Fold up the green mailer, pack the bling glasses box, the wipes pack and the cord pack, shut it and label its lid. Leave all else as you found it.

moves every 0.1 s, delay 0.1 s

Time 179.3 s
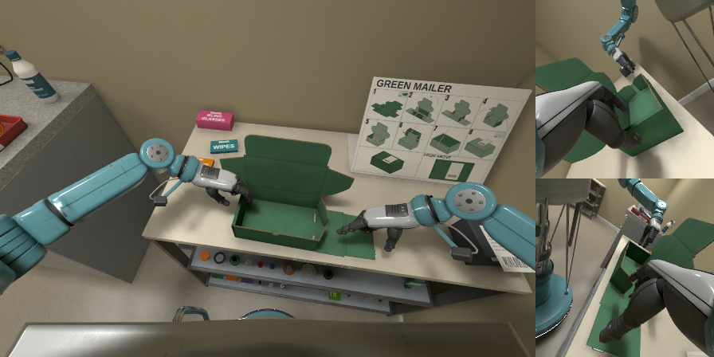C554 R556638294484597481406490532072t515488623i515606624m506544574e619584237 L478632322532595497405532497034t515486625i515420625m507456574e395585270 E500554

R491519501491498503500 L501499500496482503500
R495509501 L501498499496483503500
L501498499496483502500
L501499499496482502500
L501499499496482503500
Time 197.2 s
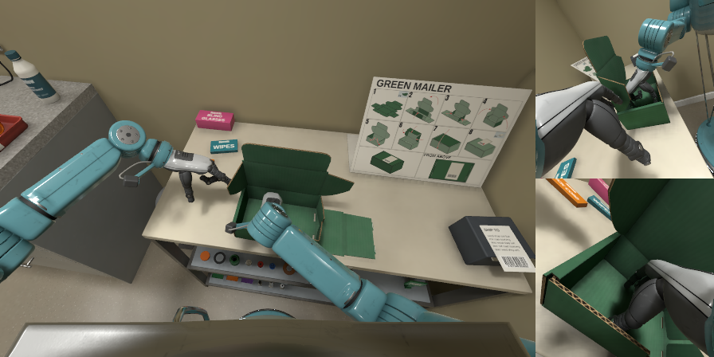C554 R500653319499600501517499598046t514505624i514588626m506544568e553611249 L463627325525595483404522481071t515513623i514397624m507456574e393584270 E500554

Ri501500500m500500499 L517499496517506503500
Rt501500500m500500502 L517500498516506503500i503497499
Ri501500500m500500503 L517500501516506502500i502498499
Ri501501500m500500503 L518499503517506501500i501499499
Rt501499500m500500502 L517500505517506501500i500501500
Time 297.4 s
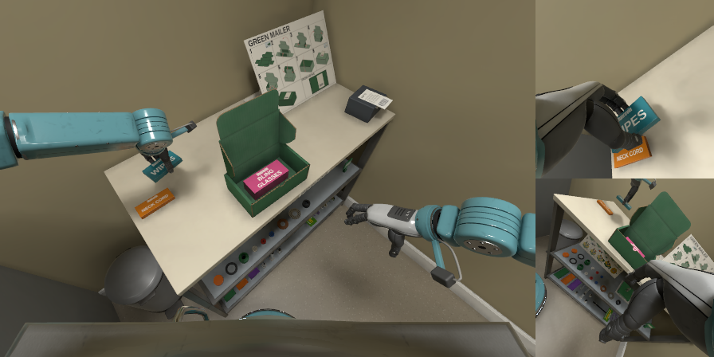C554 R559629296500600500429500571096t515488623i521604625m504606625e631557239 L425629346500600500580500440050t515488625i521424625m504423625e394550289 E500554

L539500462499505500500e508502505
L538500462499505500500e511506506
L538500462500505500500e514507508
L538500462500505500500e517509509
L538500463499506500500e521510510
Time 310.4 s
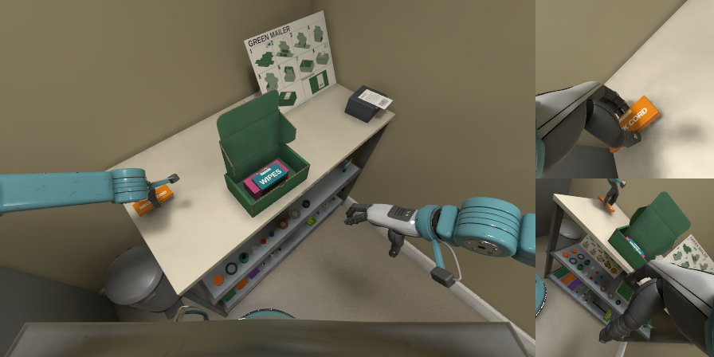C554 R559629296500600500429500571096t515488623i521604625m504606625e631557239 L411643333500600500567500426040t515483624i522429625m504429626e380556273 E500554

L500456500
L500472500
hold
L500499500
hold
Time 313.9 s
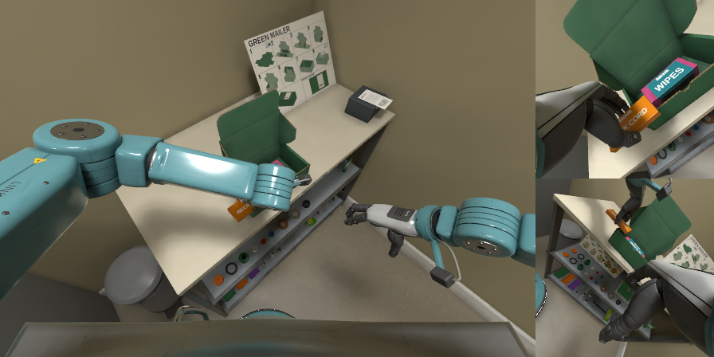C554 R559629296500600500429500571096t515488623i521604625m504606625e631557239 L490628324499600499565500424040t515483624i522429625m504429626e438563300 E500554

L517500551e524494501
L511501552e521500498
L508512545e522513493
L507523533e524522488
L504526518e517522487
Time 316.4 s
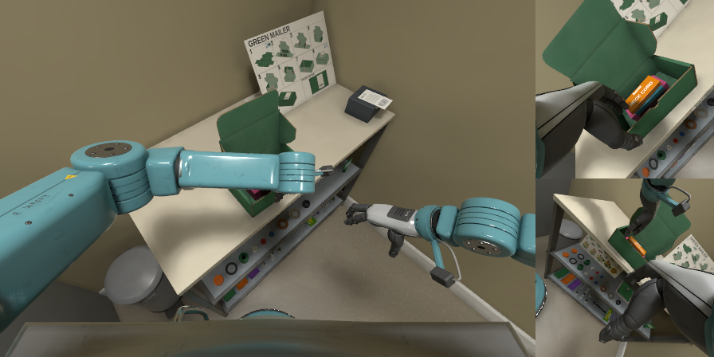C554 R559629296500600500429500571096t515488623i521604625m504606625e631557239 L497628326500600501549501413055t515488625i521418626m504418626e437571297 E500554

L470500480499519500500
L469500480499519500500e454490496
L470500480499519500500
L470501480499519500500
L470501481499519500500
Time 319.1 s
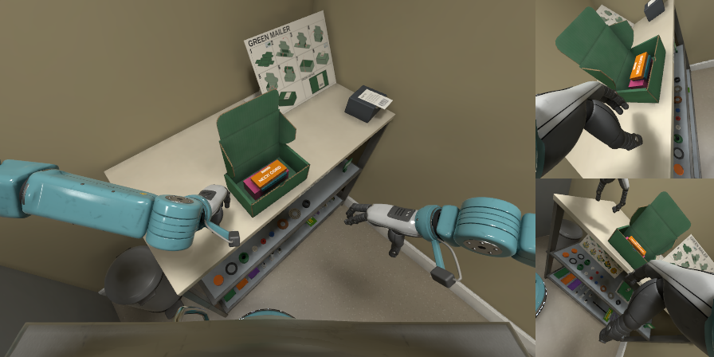C554 R559629296500600500429500571096t515488623i521604625m504606625e631557239 L470628308500600500491500400055t515488625i521418626m504418626e396562287 E500554

B501489511
B503479521
B504469531
B506460540
B507453548
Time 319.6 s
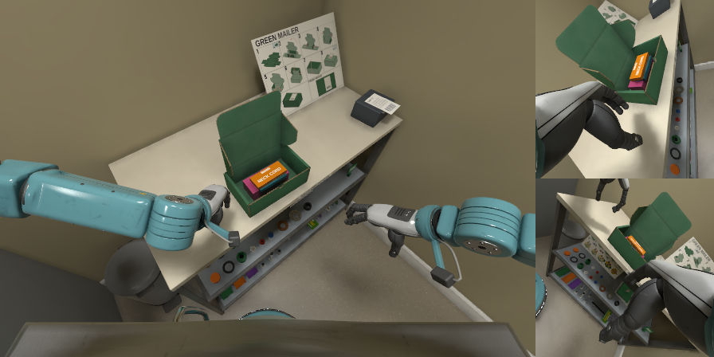C554 R559629296500600500429500571096t515488623i521604625m504606625e632557240 L470628308500600500491500400055t515488625i521418626m504418626e397562287 E500554

B509447554
B510441560
B511437564
B511435567
B512434567
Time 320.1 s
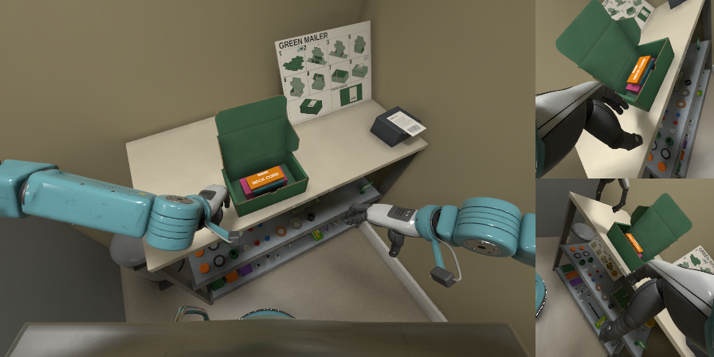C554 R559629296500600500429500571096t515488623i521604625m504606625e631557240 L470628308500600500491500400055t515488625i521418626m504418626e396562287 E500554

B512434567
B511436565
B510440562
B509445557
B508451551
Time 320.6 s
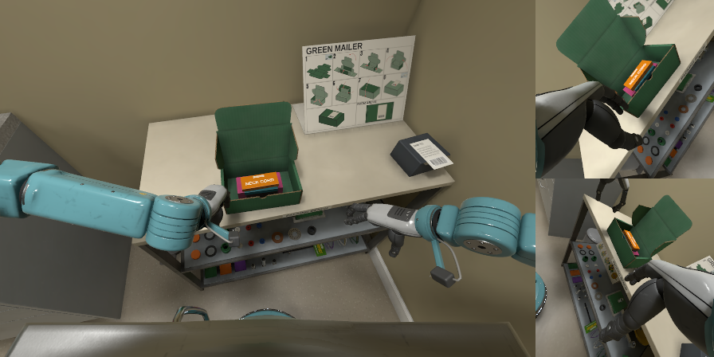C554 R559629296500600500429500571096t515488623i521604625m504606625e631557240 L470628308500600500491500400055t515488625i521418626m504418626e396562287 E500554

B507457543
B505465535
B504475526
B502485516
L498500500
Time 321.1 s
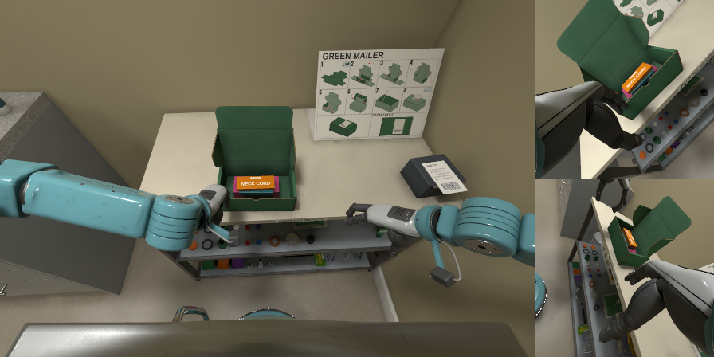C554 R559629296500600500429500571096t515488623i521604625m504606625e631557239 L470628308500600500492500400055t515488625i521418626m504418626e396562287 E500554

hold
hold
hold
hold
hold
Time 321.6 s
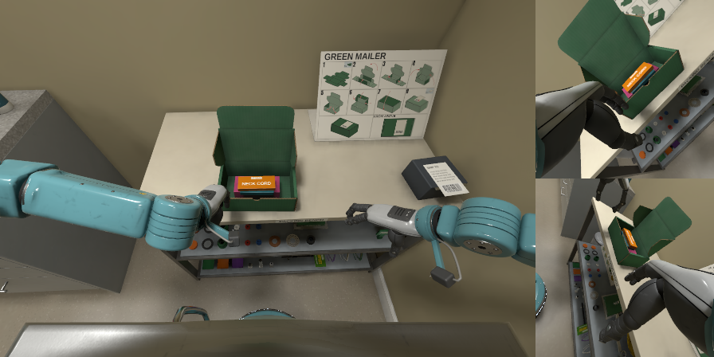C554 R559629296500600500429500571096t515488623i521604625m504606625e631557239 L470628308500600500491500400055t515488625i521418626m504418626e396562287 E500554

hold
hold
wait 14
R491499512499506503500t500510502i500497501m500496500 L511489513501499500500t500496500i500503500m500504500
R482499525497513506500t500511502i501491501m500491500 L522478527502499500500t500495500i500505500m500506500
R479499531496516508500t500510501i501489500m500488500 L528474533503499500500t500495500i500505500
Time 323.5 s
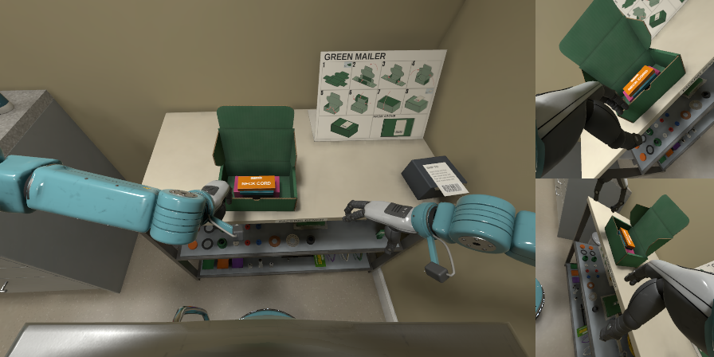C554 R555629301496600498436499577091t515495624i521600626m504602625e629563242 L474623314500600502493502400050t515485625i521421626m504421626e400560291 E500554

R479498531497516508500t500506500i500490499m500488500 L527474533503499500500t500495500i500505500m500506500e526486518
R478498530498516508500t500505500i500498499m500495500 L526472531503499500500i500506500m500505500e526484517
R478498529497515507500t500505500i500497500m500495500 L524469530503499500500t500496500e524483515
R479499530497515507500t500509500i500494500 L519465527503498500500t500496499m500502499e517483511
R478499530497516508500t500502500i500498500m500498500 L512459524504498500500t500498500e511479508
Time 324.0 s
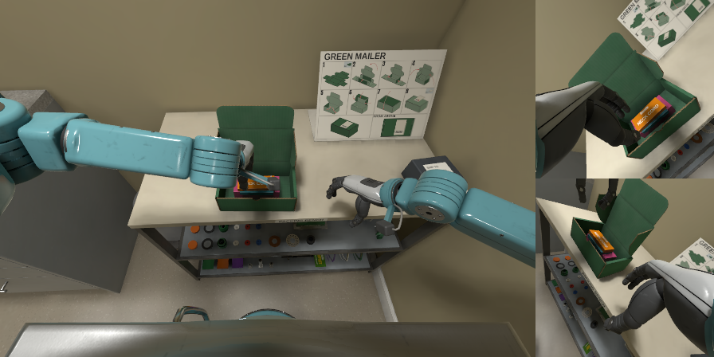C554 R543628317481598495460497592069t515505624i521589625m504590625e619579251 L487607330500600506495506400037t515479625i521428626m504428626e413552298 E500554

R478499529497516508500m500499500 L505455519504499499500e505475505
R478498529498515507500 L501454515503499499500e501474503
R478498529498515507500 L501454517503499500500
R478499529497516508500 L503458522503499500500
R479499529497516508500 L510473531503498500500
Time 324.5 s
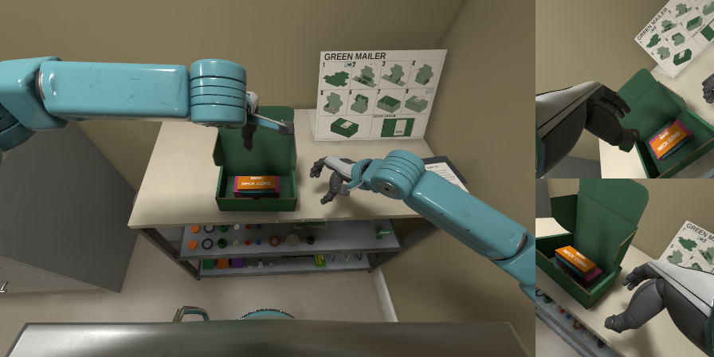C554 R531627333466594497489499599069t515505624i521589625m504589625e604590261 L489584340500599512497512401036t515479625i521428626m504429625e415539301 E500554

R480499527497515507500 L516488539503498500500
R484499522498512505500 L520499544504499500500e528499507
R489500515499508504500 L519504542504499500500e528501506
R494500507500504502500 L512504526
L504502510
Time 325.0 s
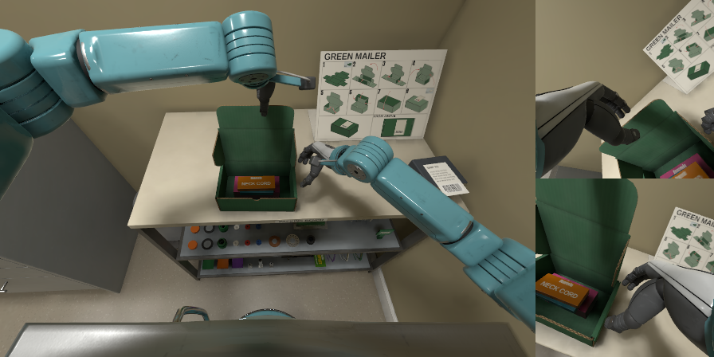C554 R523627343457591500507503600069t515505624i521589625m504589625e593595266 L497582359499599517500517401036t515479625i521428626m504428625e427538303 E500554

hold
hold
hold
hold
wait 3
R497509502 L500514501t500494500i500506500m500504501
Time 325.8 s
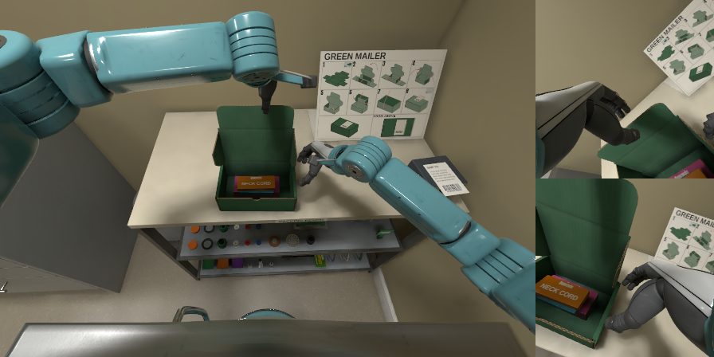C554 R523626343458591501507502600069t515505624i521589625m504589625e593595266 L497582360500598517500517402036t515479625i521428626m504428625e427538304 E500554

R493518504 L500528502
R493519504 L500536502t500494500i500506500m500505500
R496514502 L500534501t500496499i500503499m500502499
R499514500 L500528500t501486496i499509497m500505498e502512499
R500516499 L501519501t500499500i500501500m500501500
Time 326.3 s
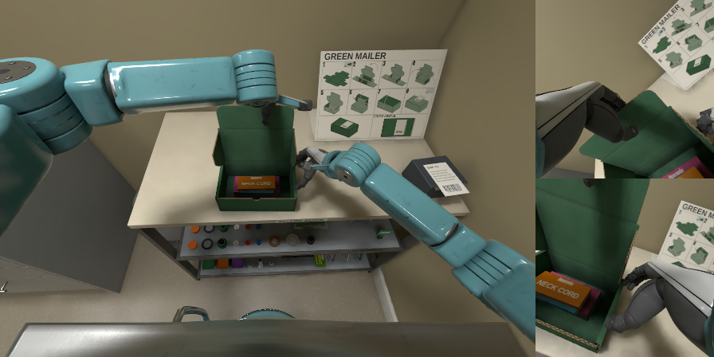C554 R520634344457591501507503600069t515505624i521589625m504589625e589597265 L497596360500599517500517401022t516471624i521436625m504434625e428547303 E500554

R500514499t499500500 L500510501t500491497i500506498m500503499
L500505501t501483493i500512496m500506498
Rt496502500 Lt499502501i500498501m500499501
Lt500499500i500500501m500501500
Rt495503500 Lt501490497i499507498m500503499
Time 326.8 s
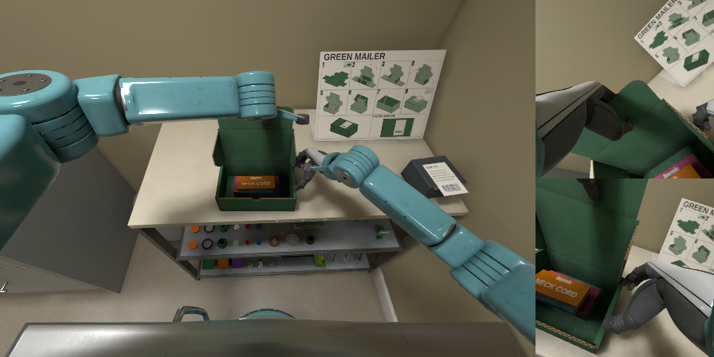C554 R521635345457590501507502600071t518503624i521588625m504589625e589597266 L497600361500598518500518402007t516461622i521442624m504437624e428548304 E500554

Rt495503501 L500500502t503476489i499517493m500510496
Rt494504501
Ri500501501 L500499502i499516493m500506498
Rt493504500 Lt502481491
Rt493505500i500502500 Li499517493
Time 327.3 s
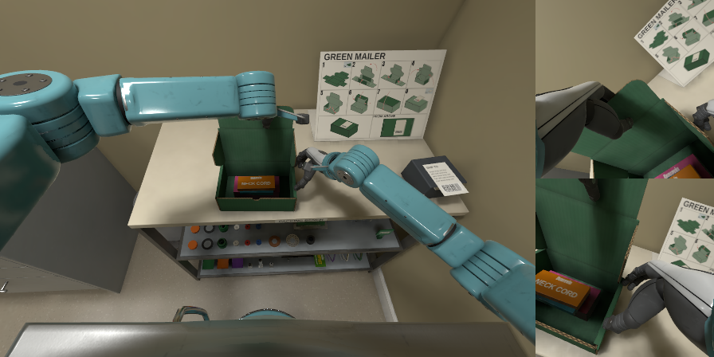C554 R521634345456590501507503600071t517503625i521588626m504589625e589597266 L497600361500598517500517402000t516456621i520444623m504443623e428548304 E500554

R498513497t495503500i500501500 L499499502501499500500t503480490m501506498
Rt498509500i500496500m500497500 L499499501508499500500i501518492
Rt499515500i500491500m500495500 L499499499515500500500
Rt499517500i500490500m500495500 L499500496518500500500
Rt498514500i500493500m500498500 L500500496518500499500t502480491i499516493m500506498
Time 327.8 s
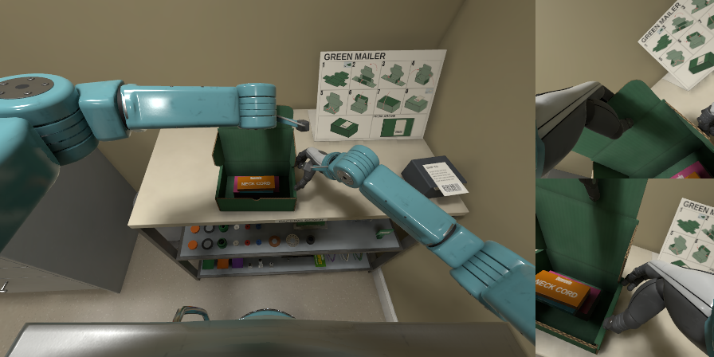C554 R521634345457590501507503600068t518504624i521588626m504586625e589597266 L497600361499595531500531405000t516457621i522445624m505444623e427551303 E500554

Rt498508500i499496500m500501500 L501500496519500499500t502481492e499508498
Rt498499500i499499500m500502500 L501501495519500500500t502482492i498514494m500505498
Rt499496500i499500500m500503500 L501502495519500500500t502484493i497511495m500504498
Rt498494500 L500503496519500500500t501487495i497509497m500503499
Ri499501500 L500503496520500501500t501489496i498507497m500502499
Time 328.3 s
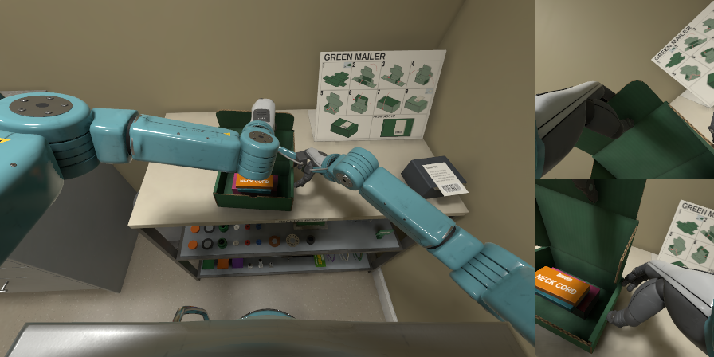C554 R521635345457590503507501600057t517514625i522586625m504587625e589598265 L497601359500579561501561421000t516458622i521446624m504444624e428557302 E500554

Rt498493500m500501500 L500503496520500501500t501490496e508513498
Ri499502500 L500504497520501500500t502491497i500505498m500501499
Rt498492500m500501500 L500505498520500500500t502492497i500504498e508520494
L500505498520500500500t502489496i500506498e508526491
Rt499496500i498502501m500501500 L501506497519500501500t502487495m500502499e508528489
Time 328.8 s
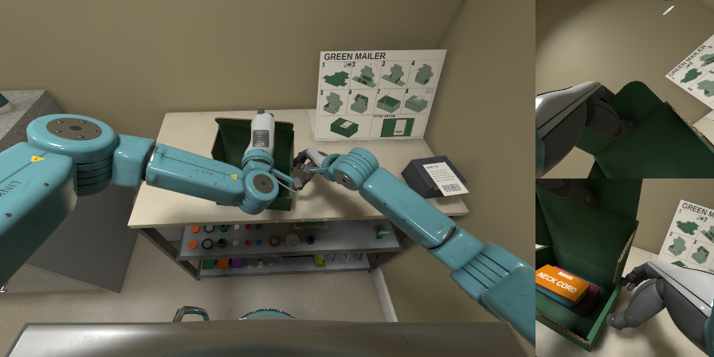C554 R521635345457590503507500600066t515508625i522588625m504588625e589598265 L497601358500554584501584446000t516460623i521446624m504443624e432567299 E500554

L500506498519500501500t502484494i500509497m500503499e508528488
Rt500498500 L500506499520500501500m500504498e510527487
Ri498502500 L500506499520500500500e512526486
L501506499520500500500t502486495i499508497e515525485
Ri498503500 L501506500520499500500t501488496i499507497m500503499e517524484
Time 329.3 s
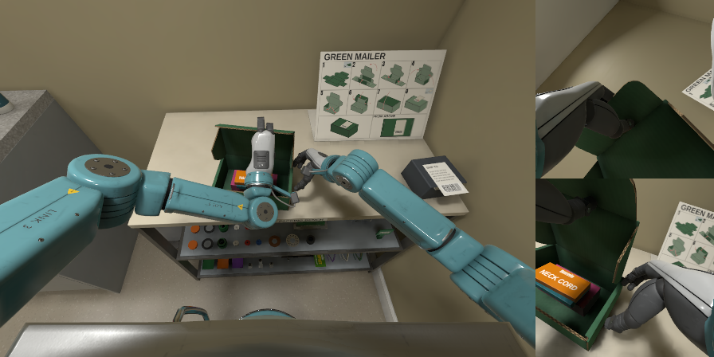C554 R521635345457590504507499600069t515504625i522588626m504589625e589598265 L497602357500523597501597477000t516459623i521446624m504444624e436581292 E500554

L500506499517499501500t501492497i499505498m500502499e516521485
Ri498503500 L500500494503500501500t500497499i500502500m500501500e496512490
L500492489489500500500t500500499i501500500m500500499e477502497
Ri498504500 L500488486482500500500t500501500i501499500m500499500e472495503
L500485485481500500500t501499499i500498500m500497500e476491505
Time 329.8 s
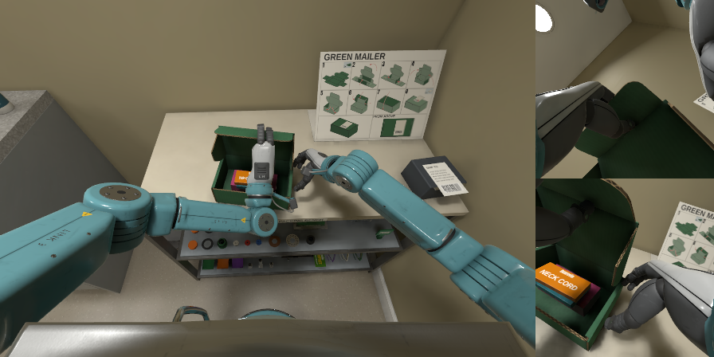C554 R520635345457590504507499600069t515504625i522588625m504589625e589598265 L497602353500517598501598483003t515462623i522445625m504444624e432585289 E500554

Ri497504500 L501476483481500501500t501500499i500497500m500497500e478487506
L500467482481500500500t500505500i500494500m500494500e482485508
L500464494485500500500t500510501i500490500m500491501e488483510
L500466511490500500500t500510501e494481511
L500469530495500500500t500507501m500497501e497479511
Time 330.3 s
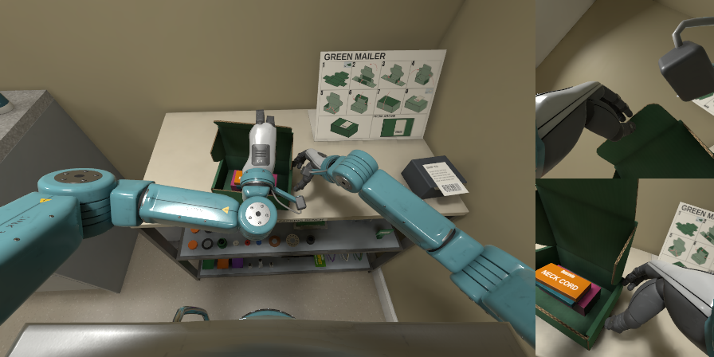C554 R520635345456590504507499600070t515504625i521589626m504589625e589598265 L497587346500547588500588453018t516468623i522436625m504435625e424577293 E500554

L500474540498500500500e500479511
L500484530
hold
Lt500501500i499500501
hold
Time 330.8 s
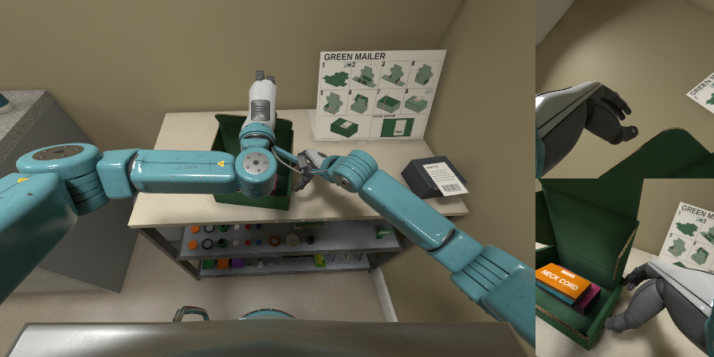C554 R520635345456590504507499600070t515504625i521589626m504589625e589598265 L497578358500550587500587450025t515473624i522433625m504433625e424571296 E500554

hold
Ri497504499 Lm500499500
L500502503
hold
Ri498502500
hold
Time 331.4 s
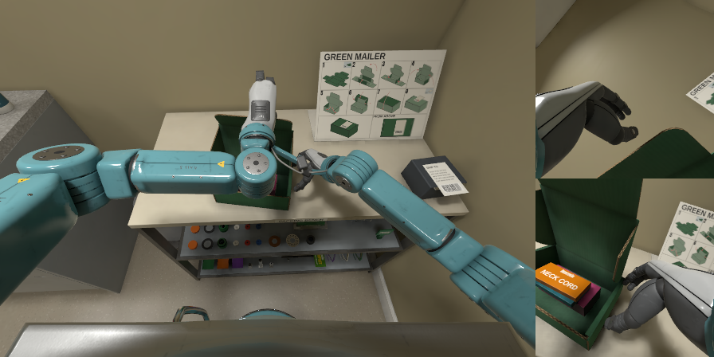C554 R520635345457590504507499600070t515504625i521590625m504589625e589598265 L497579358500550587500587450026t515474624i521433626m504432625e424571296 E500554

hold
R502497499
R502487498496501498500t500502500i499499501m500499500 L500501502
R496484497497506499500t500505500i501493501m500498500
R490491494498511500500t501515500i502487501m500495500e488505501
R490502495499510500500t500500499i501500500m500499500e488507498
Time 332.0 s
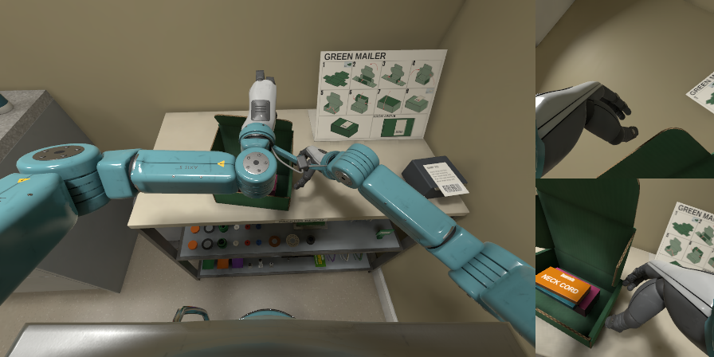C554 R519631343458591504515503599061t515510625i521585626m504587625e587598265 L497579358500550587500587450026t515474624i521433626m504432625e424571296 E500554

R494510498500505500500t500496499i501503499m500501500e492505497
R497512499t499493500
R499510499
R500510500
R500514499
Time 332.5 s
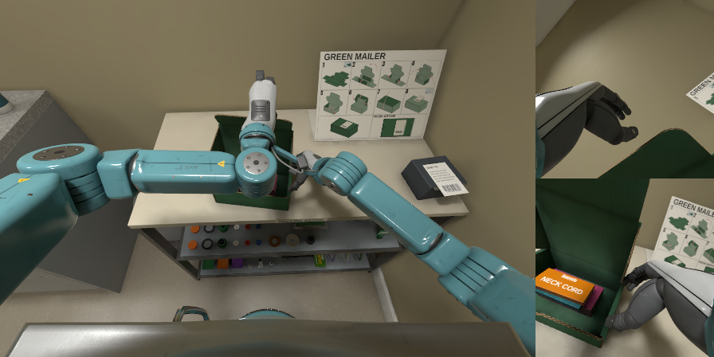C554 R517634343458590506520503598066t516506624i521588625m504587625e585600265 L497579358500550587500587450026t515474624i521433626m504432625e424571296 E500554

R499515499t499499500
Rt498500500
hold
R498514497t497501500i499501501
L499502502500501500500
Rt496502501 L497508504500508500500
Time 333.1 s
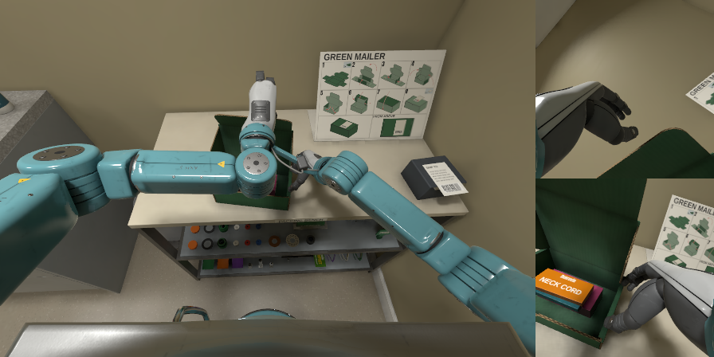C554 R518634343457590506519503598067t517505624i521587625m504587625e585600265 L497579358500550587500587450026t515474624i521433626m504432625e424571296 E500554

L495515505500513500500
L494517496499510500500
Rt496502500 L496517484
Rt497501500 L497520480e495510493
Rt499507500i500496500m500497500 L497523482e498512493
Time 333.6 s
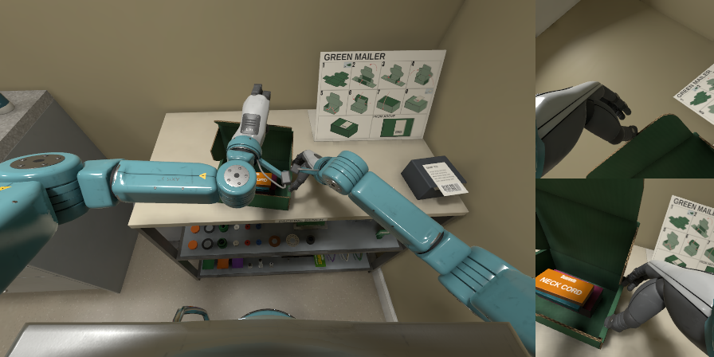C554 R517634343457590506519503598067t516506625i521587626m504587625e585600265 L496587354511550586493587450024t515472624i521433626m504432625e416574293 E500554

Rt499514500i500491500m500495500 L497526486t500503501e500513493
Rt499516500i500490500 L498528489t500505501i500498500m500499500e501514492
Rt499513500i500492500m500498500 L498526494497500500500t500506501e501510494
Rt499510500i500495500m500501500 L499521498493500501500t500507501i500498500m500498500
Rt499507500i500497500m500502500 L499516501489499501500t500510501i500497500m500497500
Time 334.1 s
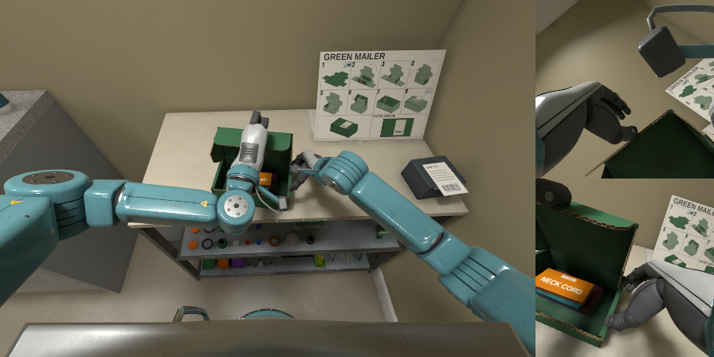C554 R518634343457590506520503598063t517507625i521585626m504583625e585600265 L495598347511554584493584447026t515472624i521431626m504431625e416579290 E500554

Rt498505500i500499500m500503500 L499511502487499502500i500498500m500498500
Rt498504500 L499508504485500502500t501514501i500495500m500495500
Rt498503500i500501500 L500506507484500502500t501510501i500498500m500499500
Rm500501500 L500506509483500502500t500514500i500495500m500495500e501488508
Rt498502500 L501506510483500503500t500510500i500498500m500498500
